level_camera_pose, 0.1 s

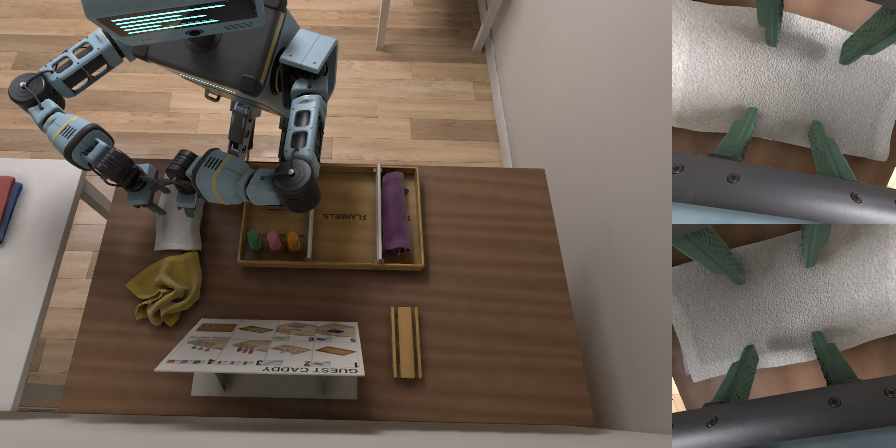R -493 1116 547, 22 98 0, -1 1 -100, 59. L -409 1117 539, -21 98 0, 1 0 100, 56. Base. Camera 1157, 1 92 39, 100 -1 0
R377779387522598500499501400059 L398779385479598500501500600056 B500500500

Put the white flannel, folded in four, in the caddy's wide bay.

R377782387522597500499501400059 L397782385478598500501500600056
